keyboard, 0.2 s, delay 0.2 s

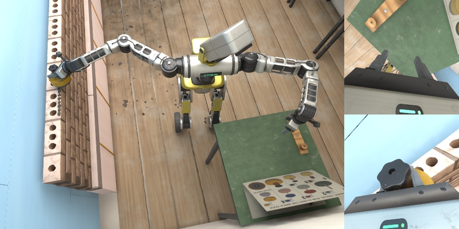R -748 1141 747, -91 41 -3, 12 32 94, 40. L 591 1199 420, 0 100 0, -63 1 -78, 72. Base. Camera 1401, -3 92 38, 100 3 0

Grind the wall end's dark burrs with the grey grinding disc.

R> a23 s5 x11
